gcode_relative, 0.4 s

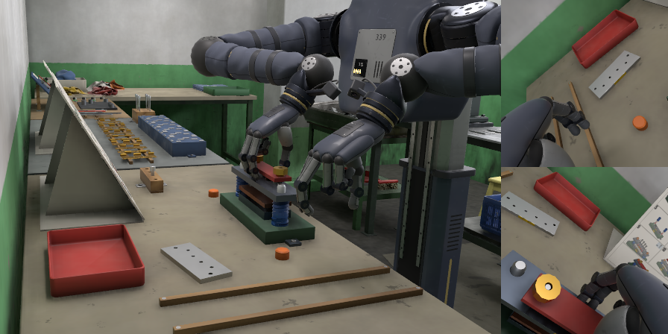R 395 39 101, -1 0 -100, 99 -11 -1, 38, tips 15 19 124, 24 73 125, 6 72 125, -10 40 66, -21 39 60. L 429 296 112, 0 0 -100, -99 11 0, 68, tips 15 -5 124, 23 -88 126, 6 -88 125, -10 -40 66, -22 -39 60. Base. Camera 917 942 352, -46 -86 -23, -88 46 3

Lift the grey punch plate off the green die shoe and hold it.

T1 G91 G1 X0.0 Y0.0 Z0.0 A0.0 B0.0 C0.0 S25.5
T1 M100 (thumb) 1.2 6.8 -0.9
T1 M100 (index) 0.0 -4.7 0.0
T1 M100 (middle) 0.0 -4.2 -0.9
T2 G91 G1 X0.0 Y0.0 Z0.0 A0.0 B0.0 C0.0 S68.5
